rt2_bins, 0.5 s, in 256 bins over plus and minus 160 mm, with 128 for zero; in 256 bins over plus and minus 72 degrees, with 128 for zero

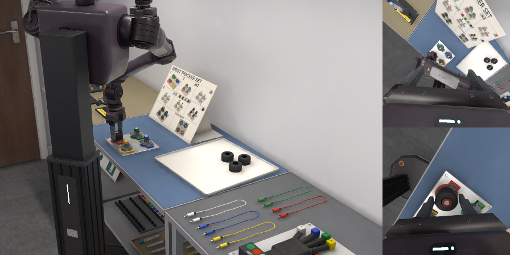R 352 69 44, 0 -1 -100, 100 4 0, 62. L 440 -48 501, 0 0 -100, 0 -100 0, 110. Base. Camera -1547 -992 971, 87 32 -38, 34 -94 0

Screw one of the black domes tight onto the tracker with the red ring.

0 128 128 128 129 128 229 111 128 128 128 128 128 128 0 128 128 128
